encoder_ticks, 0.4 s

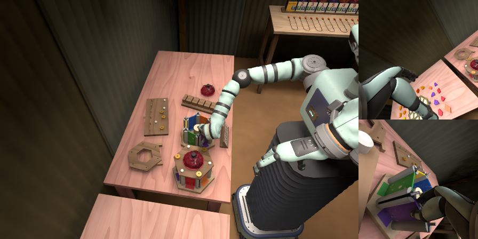R joints 81 23 -102 66 108 -115 160, 503 -169 984, -23 -17 -96, 47 -88 4, 0, tips 13 33 105, 20 46 105, 6 45 105. L joints 119 86 -68 87 141 -122 72, 421 344 1529, 0 0 -100, -100 0 0, 81, tips 13 10 103, 18 -89 104, 3 -90 105. Torso joints 411. Base. Camera 639 583 1987, 0 -66 -76, -100 4 -3
2968,2313,888,2801,3274,742,3863,0,13,33,105,20,46,105,6,45,105,3403,3028,1278,3032,3651,656,2865,81,13,10,103,18,-89,104,3,-90,105,411,0,0,2048

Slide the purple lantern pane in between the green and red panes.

2967,2312,888,2800,3273,743,3862,4,13,31,105,20,49,105,6,47,105,3402,3027,1278,3031,3650,657,2864,81,13,10,103,18,-89,104,3,-90,105,411,0,0,2048
